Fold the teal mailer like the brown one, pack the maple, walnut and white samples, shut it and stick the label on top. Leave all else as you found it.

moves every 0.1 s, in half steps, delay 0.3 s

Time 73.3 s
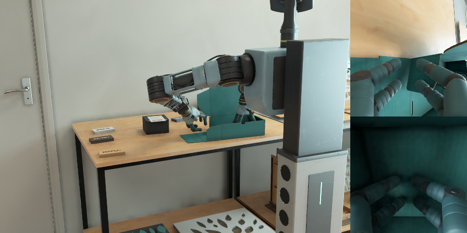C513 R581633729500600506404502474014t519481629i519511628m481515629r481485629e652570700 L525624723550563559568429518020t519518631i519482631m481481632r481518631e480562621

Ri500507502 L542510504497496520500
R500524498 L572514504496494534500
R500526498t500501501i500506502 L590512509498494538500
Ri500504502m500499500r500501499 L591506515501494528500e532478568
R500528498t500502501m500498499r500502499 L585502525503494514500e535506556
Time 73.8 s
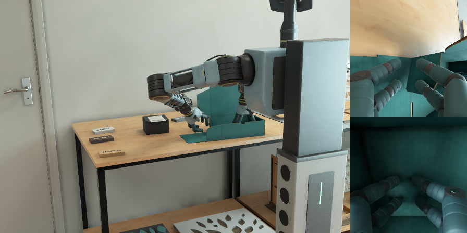C513 R581633729500600506404502474016t519480629i519512628m481518630r481482631e652570700 L531625723543568559574436520020t519518631i519482631m481481632r481518631e481557626

Ri500503501m500497499r500502499 L566500532
Rr500502499 L546500534t500502501
Ri500502501 L525500527
Rt500503501m500498500r500502500 L501500510t500502501
Ri500501501 L465500482498502500500t500502501
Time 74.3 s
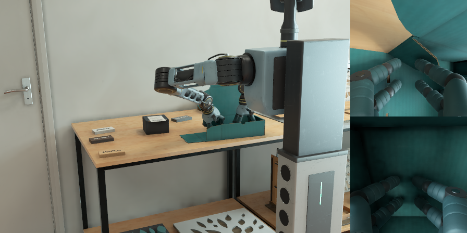C513 R581633729500600506404502474016t519480629i519513628m481516630r481484630e652570699 L546626727532572561581445522018t519516630i519482631m481481632r481518631e487555636

L430502456494504496500
Rt500502501i500502501m500501500 L403502439491508485500t500501500e450474427
Rt500501501i500503501r500499500 L392502426483514477500e449492407
Ri500504502m500502501r500498501 L401494403473522475500t500500499
Rm500502501r500497501 L416486377463532476500t500499500
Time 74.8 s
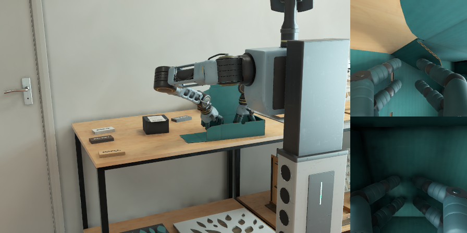C513 R581633729500600506404502474016t519480629i519513628m481514629r481486629e652570699 L539626723535573558580444522021t519519632i519482631m481481632r481518631e484553632

Ri500503502m500501500r500499500 L429478360459540476500t500499500
Rt500502502i500502502m500499500r500501500 L446478349459540478500
Rt500502501r500502499 L479488335469530482500
Rt500503501 L522498347479520489500
Rt500502501 L571504414
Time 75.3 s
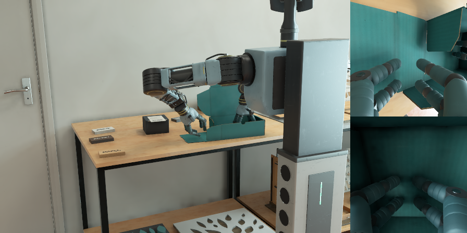C513 R581633729500600506404502474016t519480629i519513628m481515630r481484630e652570699 L521624697557577530575437521020t519518631i519482631m481481632r481518631e476553612

Ri500503502m500501500r500499500 L590506499e504504534
Ri500504502m500502500 L564506573498502500500
Rr500498501 L530506610502502502500
L524508619506500506500
Ri500503501m500499500r500501500 L536512610503500510500
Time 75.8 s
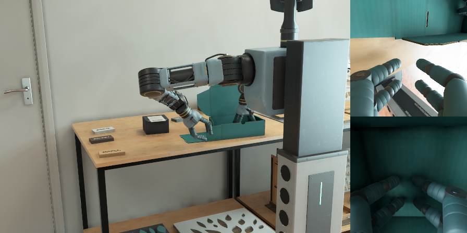C513 R581633729500600506404502474016t519480629i519512628m481515630r481485629e652570699 L530624681562576518574435520020t519518631i519482631m481481632r481518631e474552603

Ri500502501 L551514587495498514500
Rt500503501 L563512563489498517500
L576508542487498517500e542486580
Rt500502501i500503502 L581506526489500515500e540482570
L569504512493500514500
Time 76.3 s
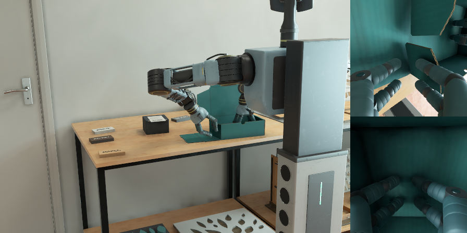C513 R581633729500600506404502474016t519480629i519512628m481515630r481485630e652569699 L538627703558580517577440520020t518518631i519482631m481481632r481518631e481555625

Rm500501500r500499500 L546502500r500505502
L524500497r500505501
L498500498
L456496496502500494500
Rt500503501i500502501m500499499r500501499 L414490491507500488500
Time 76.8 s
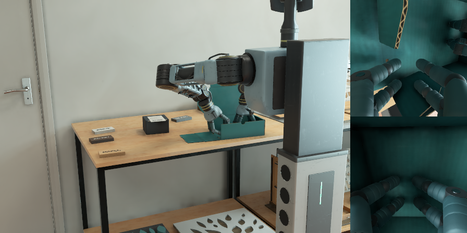C513 R581633729500600506404502474016t519480629i519513628m481515630r481485630e652570699 L552628707549586512583449523020t519518631i519482631m481481632r481517631e488553639

L379482484509500480500
L363476483511500477500
Rt500503501i500500501m500498500r500502500 L356472490509500476500r500498500
L354476500507500478500
Rt500504501m500498500r500502500 L353492506503500482500
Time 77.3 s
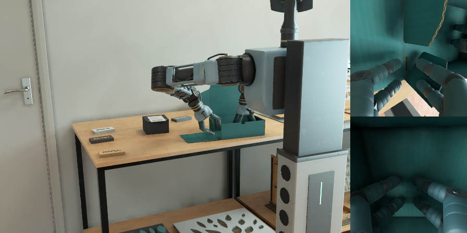C513 R581633729500600506404502474016t519480629i519513628m481515629r481485629e652570699 L535625705557581516578441521020t519518631i519482631m481481632r481520631e481554628

Rt500503501i500501501m500499500r500501500 L366514505503500486500
Rt500502501i500502501m500501500r500499500 L406544501501500490500
Ri500503502m500503501r500497501 L450560499500500496500
Rt500501501i500504502m500504501r500496501 L482550499
hold
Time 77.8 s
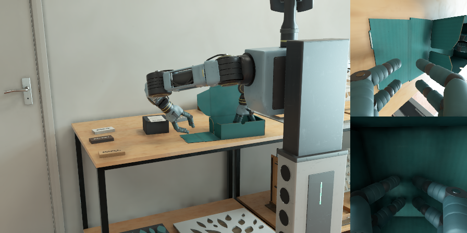C513 R581633729500600506404502474016t519480629i519513628m481513629r481487629e652570699 L507623705567572519570431519020t519518631i519482631m481481632r481518631e480557623

Rm500501500r500499500
Rt500503501i500502501m500498499r500501499
Rt500504501i500500501m500496499r500504499
Rt500505501i500499501m500496499r500504499
L506504504
Rt500504501i500501501m500499500r500501500 L510510505
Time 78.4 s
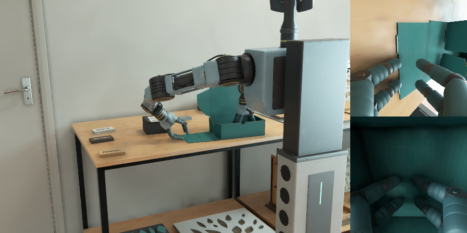C513 R581633729500600506404502474016t519480629i519512628m481516629r481484629e652570699 L503630705567571519569430519020t519518631i519482631m481481632r481518631e482562626

Rt500502501i500503501m500502501r500498501 L514512505
Rt500501501i500504501m500504501r500496501 L512510505
Ri500505502m500505501r500495501 L510506505
Rt500500501r500496501
Rr500498501
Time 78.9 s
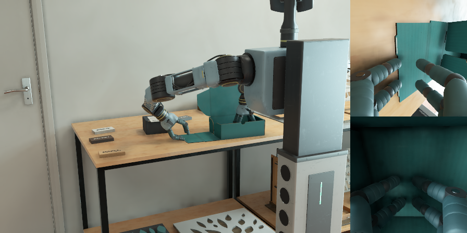C513 R581633729500600506404502474016t519480629i519513628m481513629r481487629e652570699 L504631705567572519569430519020t519518631i519482631m481482631r481518631e483562626

Rt500503501i500502501m500498499r500503499 L508506502
Rt500505500i500499500m500494498r500506498
Rt500506500i500498500m500493498r500507498
hold
Rm500498500r500502500 Li500498501m500498501
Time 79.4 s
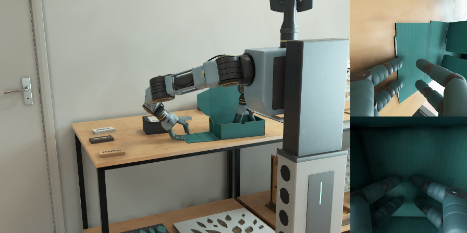C513 R581633729500600506404502474016t519480629i519512628m481516629r481484630e652570699 L505631705567572519569431519019t519518631i519483631m481483631r481518631e483562627

Rt500504501i500501501m500502501r500499500 L508502502
Rt500503501i500503501m500504501r500496501 L510496505
Rt500502501i500504502m500505501r500495501 L512488505i500498501m500498501
Rm500504501 L512484505
Ri500503502m500501501r500499501 L512480505
Rt500504501i500501501m500498500r500502500 L512476505m500503500
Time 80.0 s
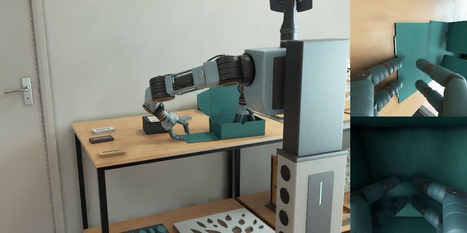C513 R581633729501600506404502474016t519480629i519512628m481512629r481488629e652570699 L505631705567572519570431519020t519518631i519482631m481482631r481518631e483562626

Rt500505501i500500501m500496499r500503499 L514470505i500505499m500505499
Ri500501501m500497499 L518466507m500506499
Rt500504501i500502501m500500499r500501500 L524462507i500507498m500508498
Rt500503501i500503502m500502501r500498501 L532460510i500508498m500509498
Rt500502501i500504502m500504501r500497501 L539460512i500509498m500509498
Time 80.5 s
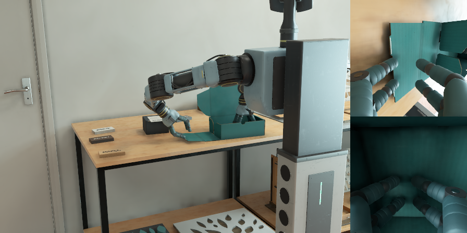C513 R581633729501600506404502474015t519480629i519511628m481513629r481487629e652570699 L506627706567572519570431519025t519518631i519477632m481477632r481518631e482560625

Ri500505502r500496501 L549464515i500509498m500509498
Rt500502502m500503501 L539476512500500500500m500508498
Rt500502501m500501500r500499500 L496502500497500510500m500505499
Ri500504502 L452532489495500520500
L439564485493500522500i500498501m500499502
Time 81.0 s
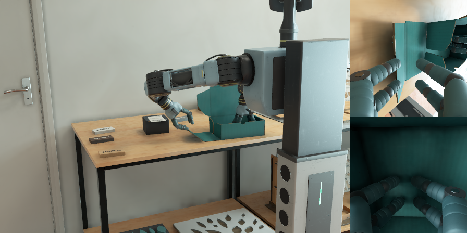C513 R581633729501600506404502474016t519480629i519511628m481515629r481485630e652570699 L510618707566573519570431519019t519518631i519483631m481483630r481518631e480556624

L453576487493500518500i500496501m500496502
L474558493495500512500i500495501m500495501
Rt500502501i500503502m500499500r500501500 L490530497
Rt500503501i500502501m500498499r500502499
hold
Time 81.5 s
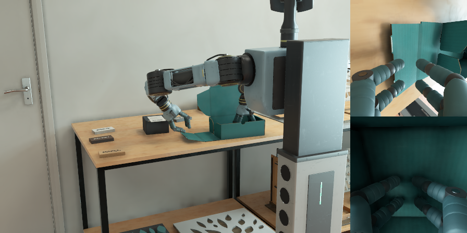C513 R581633729500600506404502474016t519480629i519512628m481516629r481484630e652570699 L504625705558580516577440521016t519518631i519486630m481486631r481518631e481557625

Rm500499500r500501500
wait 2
L508510504
Rt500502501i500503502m500501500r500499500 L518518507
Ri500504502 L535518512
Rt500501501r500498500 L549504513t500506500i500494501m500494501r500505500e503496510
